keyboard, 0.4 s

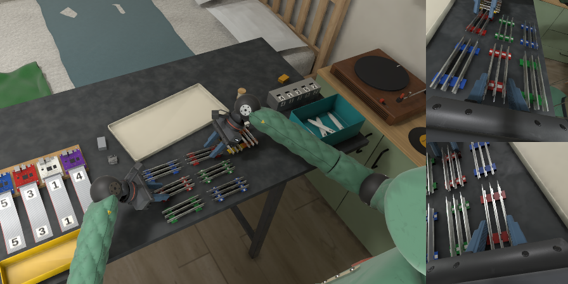R 65 1031 846, -54 80 -26, -43 0 90, 38. L -93 1032 663, 69 60 41, 51 0 -86, 38. Camera 1058, 5 76 65, 100 -7 0

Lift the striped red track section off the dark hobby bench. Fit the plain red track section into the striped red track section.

R> a1 r33 w1 x38 L> a1 r46 w2 x10
